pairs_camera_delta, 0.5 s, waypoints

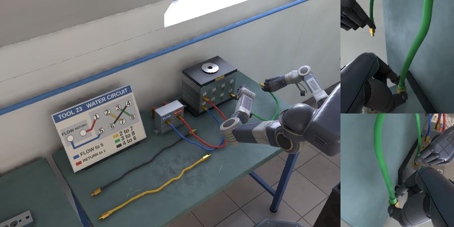R 544 -150 1912, -41 -4 91, -81 47 -35, 4, tips 16 34 124, 15 60 126, 7 46 63, -10 43 55, -22 42 51. L 358 -94 1852, -51 3 86, -82 29 -50, 4, tips 17 -33 124, 16 -59 126, 6 -45 63, -10 -44 56, -22 -43 51. Base. Camera 1220, 0 -75 -67

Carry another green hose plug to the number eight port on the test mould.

R: position x=+0 y=+0 z=+0 grip=-4 thumb thumb_x=+1 thumb_y=+15 thumb_z=-5 index index_x=+2 index_y=-16 index_z=-5 middle middle_x=+0 middle_y=+0 middle_z=+0 ring ring_x=+0 ring_y=+0 ring_z=+0 little little_x=+0 little_y=+0 little_z=+0 | L: position x=-12 y=-5 z=+5 rotation rx=+0.0 ry=-0.5 rz=-0.3 grip=-4 thumb thumb_x=+4 thumb_y=-37 thumb_z=-18 index index_x=+7 index_y=+37 index_z=-21 middle middle_x=+0 middle_y=+0 middle_z=+0 ring ring_x=+0 ring_y=+0 ring_z=+0 little little_x=+1 little_y=+1 little_z=+0 | base forward=+0 left=+0 turn_left=+0.0
